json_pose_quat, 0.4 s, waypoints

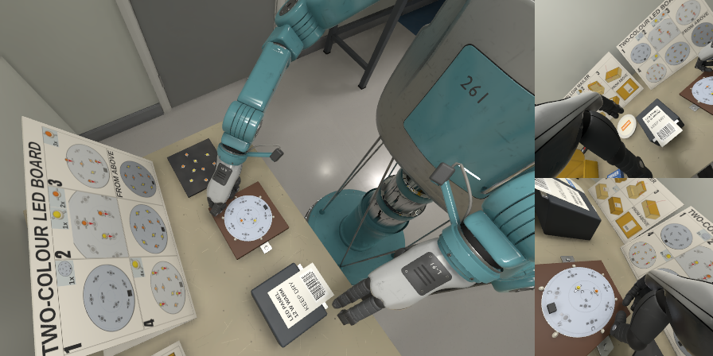R 495 -211 839, 0 -1 -100, 90 43 0, 5, tips 18 33 106, 18 62 108, 6 43 74. L 397 100 1046, 0 0 -100, -100 0 0, 96, tips 15 12 123, 21 -106 124, 4 -106 125. Base. Camera 570 44 1484, -27 -36 -89, -85 53 4
{"right": {"position": [0.495, -0.211, 0.839], "rotation": [0.001, 0.535, 0.845, -0.002], "gripper": 0.005, "thumb": [0.018, 0.033, 0.106], "index": [0.018, 0.062, 0.108], "middle": [0.006, 0.043, 0.074]}, "left": {"position": [0.397, 0.100, 1.046], "rotation": [0.000, 0.707, -0.707, 0.000], "gripper": 0.096, "thumb": [0.015, 0.012, 0.123], "index": [0.021, -0.106, 0.124], "middle": [0.004, -0.106, 0.125]}, "base": [0.000, 0.000, 0.000]}

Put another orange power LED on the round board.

{"right": {"position": [0.507, -0.294, 0.834], "rotation": [0.000, 0.359, 0.933, -0.001], "thumb": [0.018, 0.032, 0.106], "index": [0.018, 0.061, 0.108], "middle": [0.006, 0.044, 0.075]}}
